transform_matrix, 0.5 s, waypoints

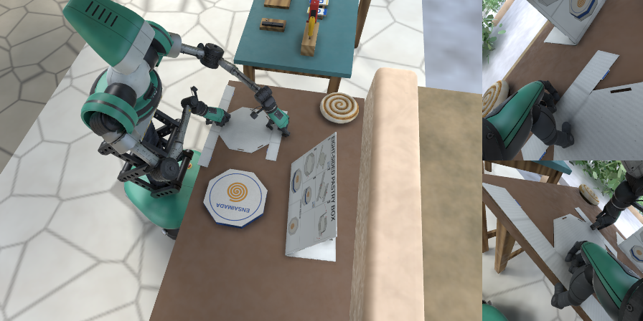R 334 126 -4, 3 2 -100, 94 33 3, 30, tips 16 15 107, 16 77 106, 6 44 74, -10 40 66, -22 39 60. L 624 126 -2, -7 3 -100, -93 35 8, 31, tips 16 -16 107, 16 -79 107, 6 -44 75, -10 -40 66, -21 -39 59. Base. Camera 764 -890 1405, -16 50 -85, 97 24 -5
right matrix: -0.335 0.942 0.029 0.334 0.942 0.335 0.018 0.126 0.007 0.033 -0.999 -0.004; gripper: 0.030; thumb: 0.016 0.015 0.107; index: 0.016 0.077 0.106; middle: 0.006 0.044 0.074; ring: -0.010 0.040 0.066; little: -0.022 0.039 0.060
left matrix: -0.351 -0.933 -0.074 0.624 -0.936 0.350 0.028 0.126 -0.001 0.079 -0.997 -0.002; gripper: 0.031; thumb: 0.016 -0.016 0.107; index: 0.016 -0.079 0.107; middle: 0.006 -0.044 0.075; ring: -0.010 -0.040 0.066; little: -0.021 -0.039 0.059
base: 0.000 0.000 0.000

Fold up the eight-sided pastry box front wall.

right matrix: -0.335 0.942 0.017 0.335 0.942 0.335 0.008 0.126 0.002 0.019 -1.000 -0.007; gripper: 0.031; thumb: 0.016 0.016 0.107; index: 0.015 0.082 0.110; middle: 0.006 0.043 0.074; little: -0.021 0.039 0.060
left matrix: -0.352 -0.933 -0.081 0.610 -0.936 0.351 0.031 0.126 0.000 0.087 -0.996 -0.003; gripper: 0.019; index: 0.016 -0.077 0.108; middle: 0.006 -0.043 0.074; ring: -0.010 -0.041 0.065
